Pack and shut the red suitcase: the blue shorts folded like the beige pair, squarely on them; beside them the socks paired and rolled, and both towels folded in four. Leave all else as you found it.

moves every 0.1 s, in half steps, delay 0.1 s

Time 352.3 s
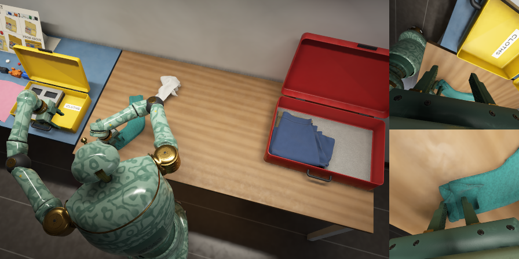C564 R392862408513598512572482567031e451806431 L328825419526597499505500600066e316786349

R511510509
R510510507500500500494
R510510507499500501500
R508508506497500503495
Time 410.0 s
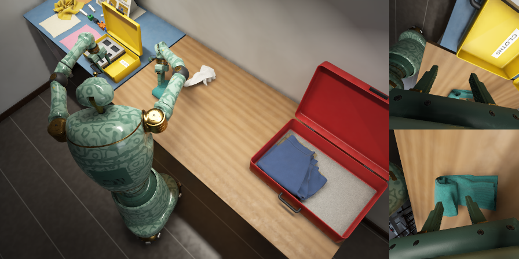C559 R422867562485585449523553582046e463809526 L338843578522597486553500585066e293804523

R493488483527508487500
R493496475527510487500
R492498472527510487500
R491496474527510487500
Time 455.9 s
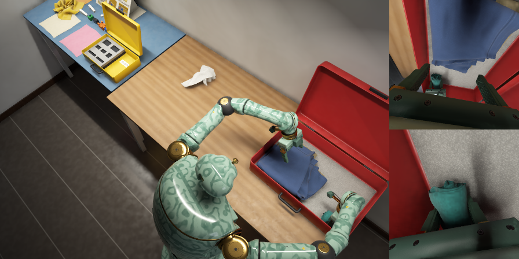C559 R637877341484598486572521566049e598808296 L596832412525593473574500568098e519794459

R502496501
R501496503500500500512
R501496503
R502494501501500498500
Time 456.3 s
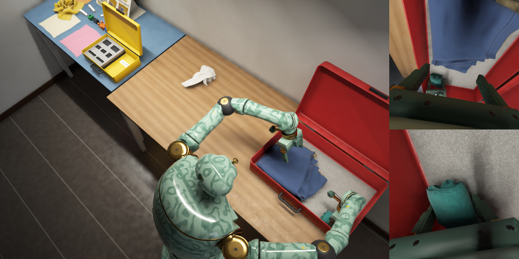C559 R637876341484598486572522566073e598808297 L596832412525593473574500568098e519794459

R502486501
R501478503503500499503
R501472503
R503472503
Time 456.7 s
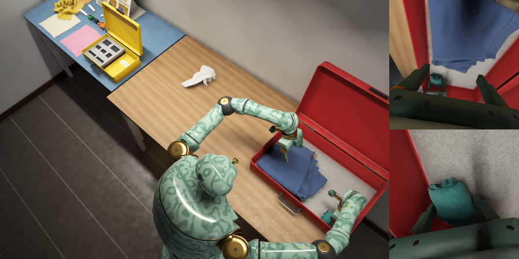C559 R638873342485598487572520566076e598806297 L596832412525593473574500568098e519794459

R503474503
R503474503501500498504
R501472503
R503470503501500498500
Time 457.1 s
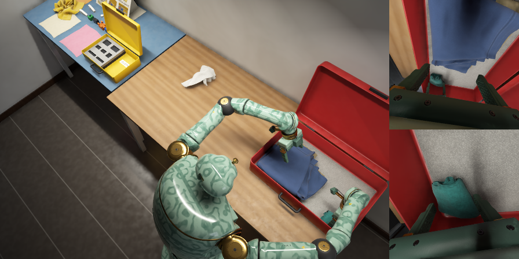C559 R639868342486598487573519566080e598803297 L596832412525593473574500568098e519794459

R505456510504500495500
R508442515507500492504
R509436518509500492500
R509436518509500492500
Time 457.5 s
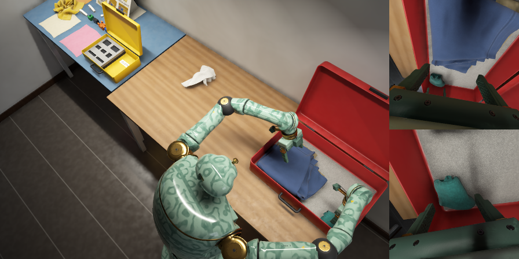C559 R640857345490599491573514567084e597799297 L596832412525593473574500568098e519794459

R509436519507500490500
R509436519507500490504
R509436519509500490500
R509440518509500490500
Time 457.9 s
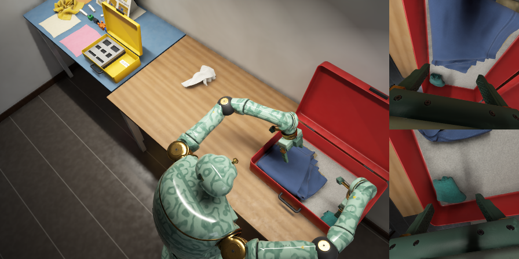C559 R642844349497600497574505567088e596792297 L596832412525593473574500568098e519794459

R505462510
hold
R498498499
hold
R498498499
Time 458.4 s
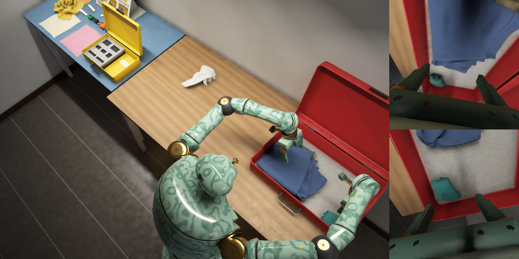C559 R643837351500600500574500567088e595789297 L596832412525593473574500568098e519794459

B499504502
B497511505
B495518509
B494526513
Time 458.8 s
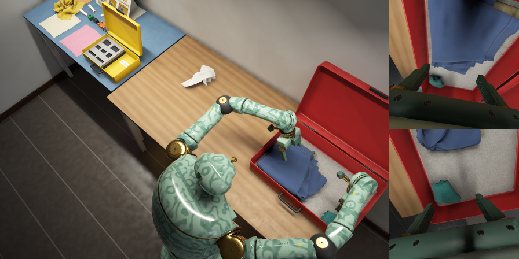C559 R641838354500600500573500568088e594789300 L593832415525593473573500568098e517794461

B492534516
B490540519
B488546522
B487551524
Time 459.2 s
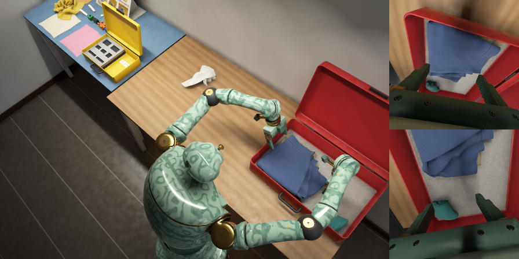C559 R629838375500600500570500572088e586789316 L579832433526593474569500572098e502794474

B486555527
B484559529
B483561530
B483562530
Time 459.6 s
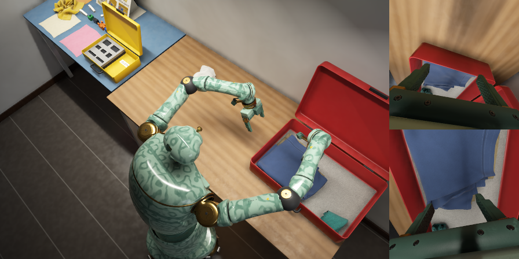C559 R609838407500600500564500577088e571789343 L553833460528593477563500577098e475794494

B484562530
B484562529
B484561529
B485558528
